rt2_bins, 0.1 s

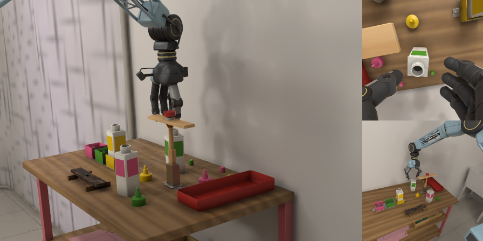R 836 267 187, 0 0 -100, 10 99 0, 69, tips 0 -47 176, 30 45 178, 0 45 178, -30 45 178. Camera 165 -1229 516, 42 88 -21, 90 -44 -5

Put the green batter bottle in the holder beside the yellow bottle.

0 128 127 128 128 128 128 139 128 128 128 128 128 128 128 128 128 128 128 128
